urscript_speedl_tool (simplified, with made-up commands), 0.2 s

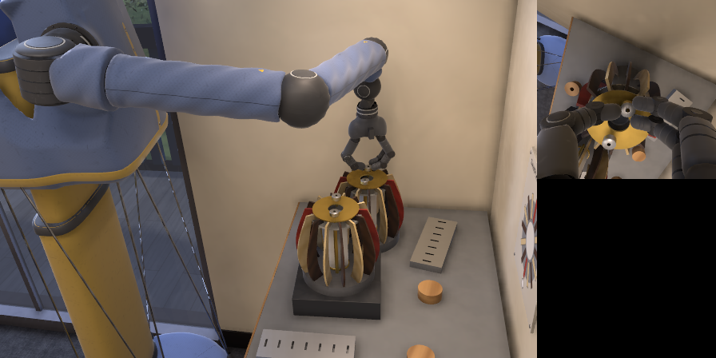R 219 845 1456, 0 100 0, 99 0 10, 14, tips 0 -19 159, 15 17 159, -15 17 159. Base. Camera 1071, -5 51 86, 100 10 0

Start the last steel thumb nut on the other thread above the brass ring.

speedl(in_tool([-0.007, -0.002, 0.000, -0.01, -0.01, -0.32]), a=5)
rq_move(255)
set_thumb([0.000, -0.014, 0.003])
set_index([0.000, 0.016, 0.011])
set_middle([0.000, 0.015, 0.009])
set_base([0.000, 0.000, 0.00])
